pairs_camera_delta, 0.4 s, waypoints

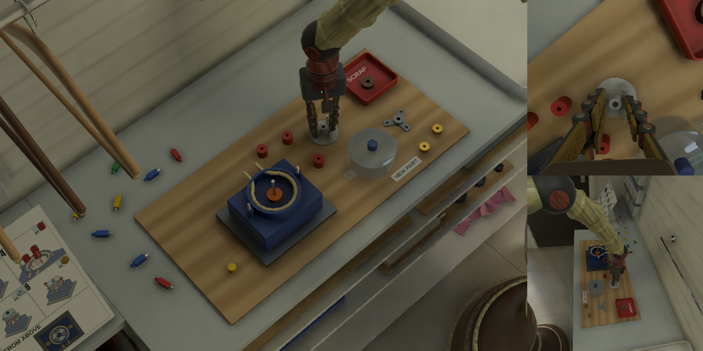R 134 -116 1871, 7 54 84, 99 -15 1, 27. Camera 1563, -7 -54 -84

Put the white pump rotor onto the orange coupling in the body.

position x=+1 y=+1 z=+2 rotation rx=+0.1 ry=-0.1 rz=+0.1
